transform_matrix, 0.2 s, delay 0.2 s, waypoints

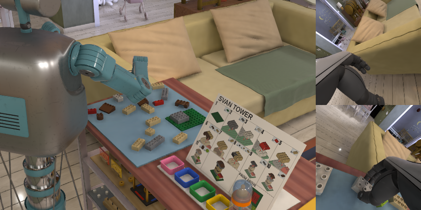R 611 -206 831, -1 0 -100, 88 47 -1, 26, tips 15 25 124, 22 66 125, 4 66 126. L 625 161 947, 0 0 -100, -100 0 0, 73, tips 15 -3 124, 21 -91 125, 4 -91 125. Base. Camera -1199 -839 1852, 83 23 -50, 27 -96 1
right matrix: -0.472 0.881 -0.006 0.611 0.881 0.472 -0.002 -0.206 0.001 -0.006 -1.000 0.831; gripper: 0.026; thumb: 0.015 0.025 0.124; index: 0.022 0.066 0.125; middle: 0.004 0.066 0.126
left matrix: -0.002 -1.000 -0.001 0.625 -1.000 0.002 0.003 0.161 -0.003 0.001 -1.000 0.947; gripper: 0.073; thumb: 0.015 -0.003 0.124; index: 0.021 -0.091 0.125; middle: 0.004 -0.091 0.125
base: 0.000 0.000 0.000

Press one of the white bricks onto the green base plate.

right matrix: -0.460 0.888 0.000 0.611 0.888 0.460 0.000 -0.206 0.000 0.000 -1.000 0.836; gripper: 0.012; thumb: 0.017 0.045 0.118; index: 0.021 0.053 0.121; middle: 0.005 0.058 0.123
left matrix: 0.015 -1.000 -0.002 0.626 -1.000 -0.015 0.001 0.161 -0.001 0.002 -1.000 0.946; thumb: 0.014 -0.002 0.124
